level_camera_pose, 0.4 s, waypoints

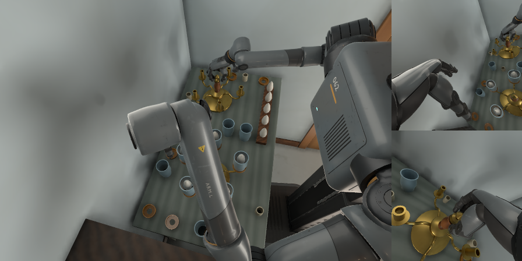R 40 840 805, 1 100 1, -95 1 31, 33, tips 17 22 123, 26 72 125, 6 72 125, -13 40 66. L -141 494 284, 0 100 1, 55 1 -83, 96, tips 17 13 122, 29 -106 123, 6 -107 125, -13 -40 67. Base. Camera 1018, -7 86 51, 100 8 0
R510710451501600501405501531033t500500500i500500500m500500500r500500500 L465623321500600501555501417096t500500500i500500500m500500500r500500500 B500500500

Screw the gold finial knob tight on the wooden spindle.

R510709451500600501411501455033t499501500m500501500 L465623321499600501555501416096
